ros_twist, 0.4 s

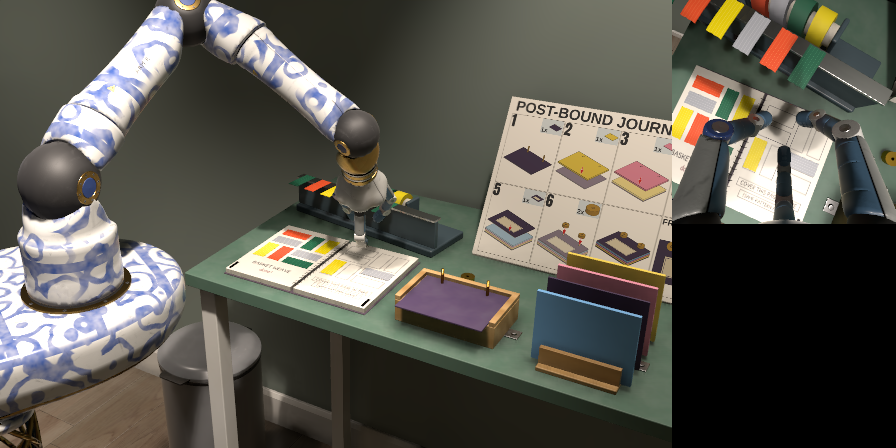R 582 29 84, 32 42 -85, 42 -87 -27, 42, tips 0 -24 147, 21 12 147, -33 19 147. Base. Camera -172 -1185 762, 45 78 -43, 86 -50 -1

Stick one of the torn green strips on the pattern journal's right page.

twist: {linear: {x: 0.028, y: 0.053, z: 0.026}, angular: {x: 0.29, y: -0.38, z: -1.10}}
gripper: {position: 0.037}
thumb: {thumb_x: 0.000, thumb_y: 0.000, thumb_z: 0.000}
index: {index_x: 0.000, index_y: 0.000, index_z: 0.000}
middle: {middle_x: 0.011, middle_y: -0.005, middle_z: 0.000}
cmd_vel: {linear: {x: 0.000, y: 0.000}, angular: {z: 0.000}}
